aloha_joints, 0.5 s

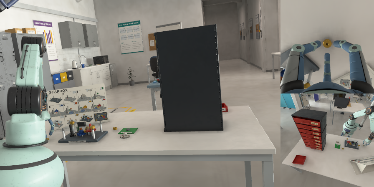R joints -56 41 98 -15 36 12, 257 437 41, 0 0 -100, 57 82 0, 40, tips 0 -28 146, 24 14 146, -24 14 146. Torso joints 205. Base. Camera -524 -1008 472, 75 64 -16, 63 -77 -12
[-0.976, 0.723, 1.717, -0.259, 0.621, 0.211, 0.28, 0.000, -0.028, 0.146, 0.024, 0.014, 0.146, -0.024, 0.014, 0.146, 0.205, 0.000, 0.000, 0.000]

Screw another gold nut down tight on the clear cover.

[-0.973, 0.757, 1.715, -0.271, 0.589, 0.224, 0.28, 0.000, -0.027, 0.147, 0.024, 0.013, 0.146, -0.024, 0.014, 0.146, 0.205, 0.000, 0.000, 0.000]
